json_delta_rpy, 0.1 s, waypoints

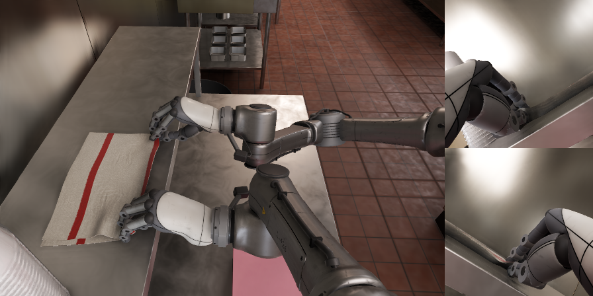R 787 -274 321, 82 0 -57, 57 0 82, 0, tips 17 41 134, 26 53 135, 8 54 136, -11 51 132. L 786 -44 320, 82 0 -57, -57 0 -82, 0, tips 18 -49 132, 26 -60 136, 8 -55 135, -11 -51 131. Camera 616 230 787, 3 -71 -71, -100 -4 0

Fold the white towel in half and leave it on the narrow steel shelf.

{"right": {"position": {"x": 0.4, "y": -0.2, "z": -0.7}, "rotation": {"roll": -0.1, "pitch": 0.1, "yaw": 0.0}, "thumb": {"thumb_x": 1.0, "thumb_y": 16.5, "thumb_z": -8.5}, "index": {"index_x": -3.0, "index_y": -2.0, "index_z": -4.0}, "middle": {"middle_x": -1.3, "middle_y": 2.5, "middle_z": -3.0}, "ring": {"ring_x": 0.0, "ring_y": 11.1, "ring_z": 0.0}}, "left": {"position": {"x": 0.6, "y": -0.3, "z": -1.1}, "rotation": {"roll": 0.0, "pitch": 0.2, "yaw": 0.1}, "thumb": {"thumb_x": 0.0, "thumb_y": -7.5, "thumb_z": -5.5}, "index": {"index_x": -2.5, "index_y": 7.0, "index_z": -5.0}, "middle": {"middle_x": -1.8, "middle_y": -4.0, "middle_z": -1.5}, "ring": {"ring_x": 0.0, "ring_y": -11.1, "ring_z": 1.0}}}
